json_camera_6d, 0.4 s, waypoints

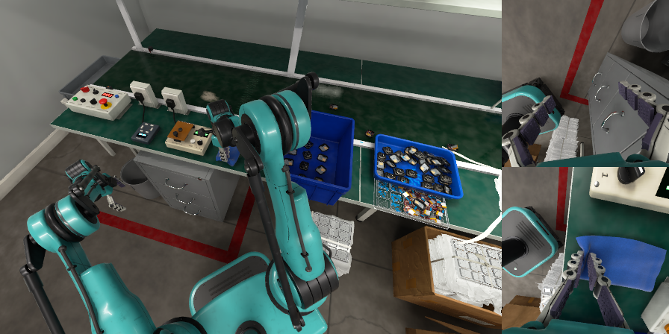R -109 -45 928, -1 55 84, 31 -79 52, 11. L -599 144 1015, 13 51 85, -31 -79 52, 116. Camera 1524, 0 -55 -84
{"right": {"position": [-0.109, -0.045, 0.928], "rotation": [-0.949, -0.266, 0.167, 0.314, -0.792, 0.524], "gripper": 0.011}, "left": {"position": [-0.599, 0.144, 1.015], "rotation": [-0.940, 0.336, -0.054, -0.313, -0.793, 0.522], "gripper": 0.116}}

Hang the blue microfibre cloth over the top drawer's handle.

{"right": {"position": [-0.108, -0.047, 0.933], "rotation": [-0.949, -0.263, 0.172, 0.315, -0.792, 0.523], "gripper": 0.005}, "left": {"position": [-0.598, 0.144, 1.015], "rotation": [-0.940, 0.336, -0.054, -0.313, -0.793, 0.523], "gripper": 0.116}}
